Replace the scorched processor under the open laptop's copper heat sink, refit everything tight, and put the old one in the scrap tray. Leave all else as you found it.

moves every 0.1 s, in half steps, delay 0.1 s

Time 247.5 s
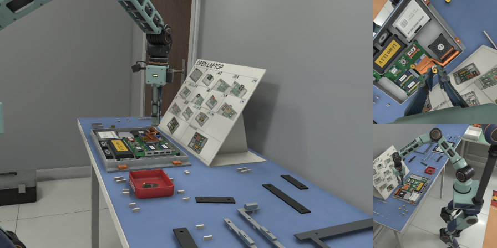C513 R478565528500600500509500600014e437456461

R502536500500524500500
R502518500500546498500
R500508500500554500500
R500508500500552500500
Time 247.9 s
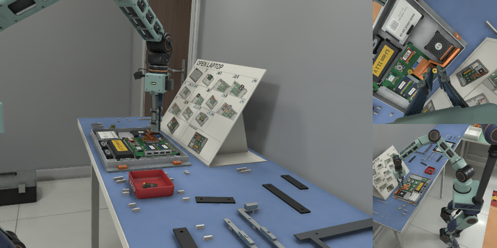C513 R478572528500600500532500595014e438457464

R500506500500534500500
hold
hold
hold
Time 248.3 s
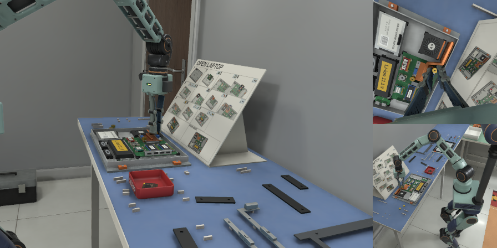C513 R478572528500600500550500587014e437456465

R500502500
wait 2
R500504500500548500500
R500504500500594500500
R500502500500612500500e483482525
R498502500500614500500
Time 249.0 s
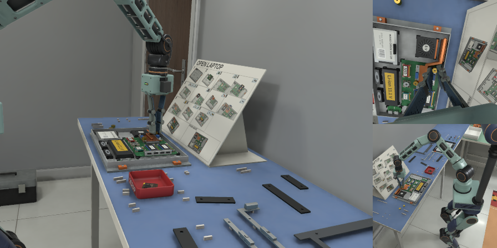C513 R478572528500600500582500557014e435454469

R498502500500616500500
R498502500500612500500
R498502500500612500500
R498502501500612500500
